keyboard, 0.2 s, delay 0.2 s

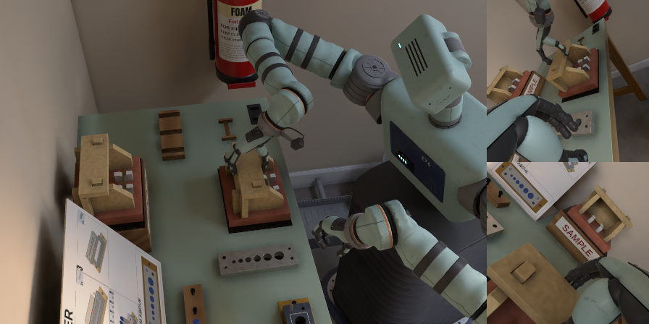R 19 978 895, 1 100 -1, -99 1 -15, 59, tips 12 3 104, 20 74 105, 6 74 105. L 189 959 657, 0 100 0, 76 0 -65, 23, tips 12 -21 104, 20 -57 105, 6 -58 105. Base. Camera 1931, 1 73 68, 100 -1 0

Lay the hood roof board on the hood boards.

R> r8 z22 thumb 0 -6 -1 index 0 4 0 middle 0 7 0 L> x1
